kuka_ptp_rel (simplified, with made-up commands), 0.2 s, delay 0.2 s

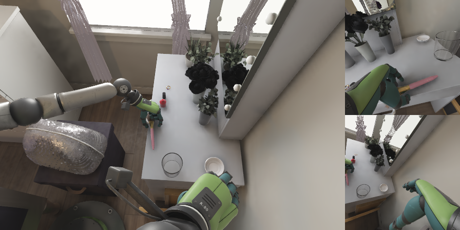R joints 93 46 -75 101 70 -79 43, 600 -173 397, 0 0 -100, 98 21 0, 96, tips 15 -12 123, 21 106 124, 4 106 125, -13 107 122, -28 104 102. L joints 42 22 -29 48 72 -56 -26, 665 200 15, -16 -37 -91, -91 41 -1, 24, tips 15 -19 124, 15 -74 125, 6 -43 74, -10 -40 65, -22 -39 60. Camera 526 -188 824, 26 42 -87, 86 -51 2

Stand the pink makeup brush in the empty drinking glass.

L: PTP_REL {A1 -0.06, A2 0.05, A3 0.01, A4 0.13, A5 -0.01, A6 -0.03, A7 0.07}
L: GRIP(24.7)
